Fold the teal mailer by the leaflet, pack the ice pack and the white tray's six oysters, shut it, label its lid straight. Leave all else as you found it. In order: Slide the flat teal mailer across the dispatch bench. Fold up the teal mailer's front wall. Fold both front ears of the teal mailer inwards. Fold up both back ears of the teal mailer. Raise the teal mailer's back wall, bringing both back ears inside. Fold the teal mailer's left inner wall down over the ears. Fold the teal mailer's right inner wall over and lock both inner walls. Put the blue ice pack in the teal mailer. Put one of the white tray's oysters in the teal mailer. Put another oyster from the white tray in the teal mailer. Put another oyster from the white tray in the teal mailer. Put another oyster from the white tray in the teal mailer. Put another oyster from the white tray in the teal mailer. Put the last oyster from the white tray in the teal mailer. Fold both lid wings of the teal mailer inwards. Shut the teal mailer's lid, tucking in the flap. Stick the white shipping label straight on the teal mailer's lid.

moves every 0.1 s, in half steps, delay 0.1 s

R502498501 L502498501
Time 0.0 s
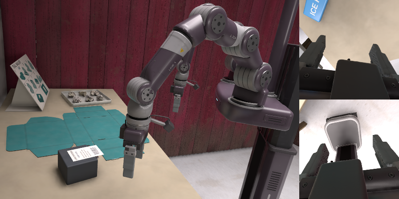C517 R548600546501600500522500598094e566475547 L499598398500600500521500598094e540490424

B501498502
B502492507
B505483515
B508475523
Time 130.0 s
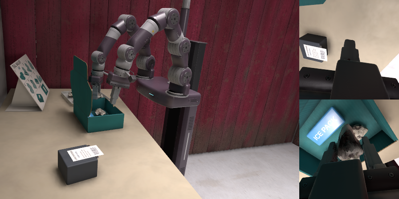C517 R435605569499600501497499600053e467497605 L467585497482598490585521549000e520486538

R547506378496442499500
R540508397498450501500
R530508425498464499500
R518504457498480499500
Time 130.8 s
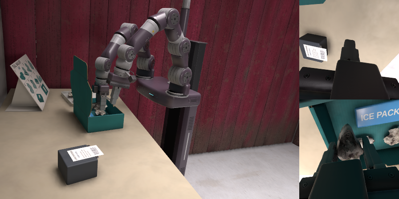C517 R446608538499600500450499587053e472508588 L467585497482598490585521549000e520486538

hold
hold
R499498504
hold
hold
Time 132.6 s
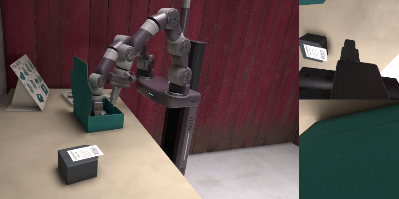C517 R440629535500600500450500587053e465524580 L467585497482598490585521549000e520486538

hold
hold
R499498502500500500511
hold
hold
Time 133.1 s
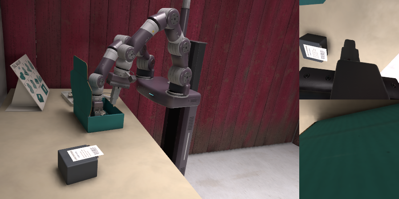C517 R440629535500600500450500587064e465524580 L467585497482598490585521549000e520486538

hold
R505482505
R510454509
R516426510
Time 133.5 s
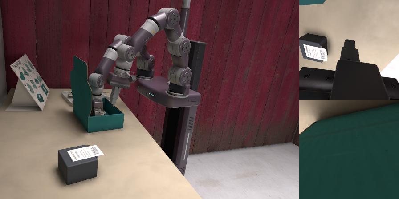C517 R441627535500600500450500587064e466523580 L467585497482598490585521549000e520486538

R521406514
R509416537502508501508
R484444574502524501500
R464474604501538498500
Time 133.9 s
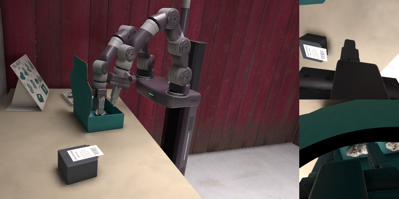C517 R443610539500600500452500588072e470509587 L467585497482598490585521549000e520486538

R453492620501544498500
R450502625502546501500
R450504625502546501500
R448502625502546501500
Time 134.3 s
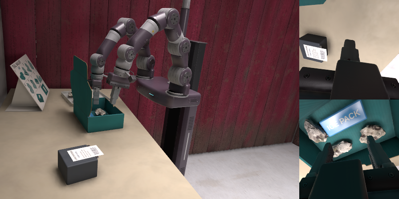C517 R434607563500600499481501598072e466500601 L467585497482598490585521549000e520486538

R447504627502546501500
R447506627502546501500e466486557 Le498502499
R447504627502548501500
R450504625502546501500
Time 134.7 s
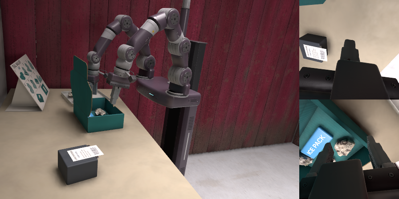C517 R423608590500600499515501599072e459496615 L467585497482598490585521549000e520486538

R450504625502546501500
R447504627502546501500
R447504627502548501500
R447504627504548501500
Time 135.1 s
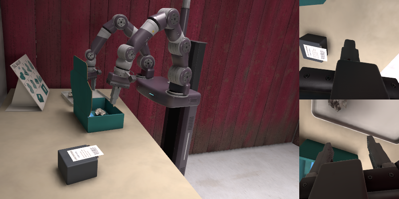C517 R412609616501600499548501588072e452496629 L467585497482598490585521549000e520486538

R448504625504546501500
R451508620502544501500
R453518614501540502500
R464534588503530503500
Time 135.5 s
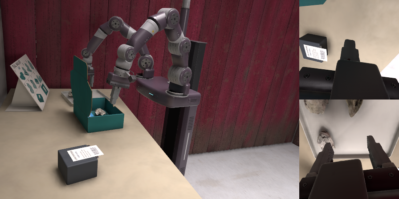C517 R400611642501600499575500566072e445500643 L467585497482598490585521549000e520486538

R478552552
R490548522502504501500
R497522505
R499504502
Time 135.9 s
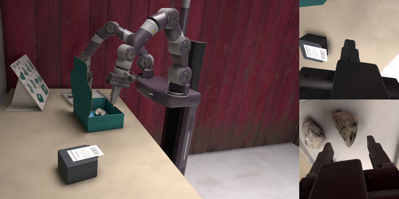C517 R395620655501600499583500555072e439509650 L467585497482598490585521549000e520486538

hold
hold
hold
hold
R504498499
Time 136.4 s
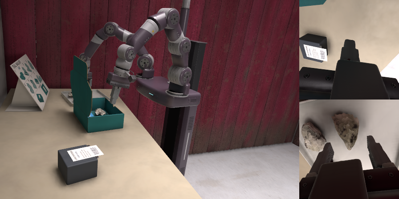C517 R394621655500600500583500555072e438509650 L467585497482598490585521549000e520486538

R505498497
hold
hold
R502498501
R501502502500500500503
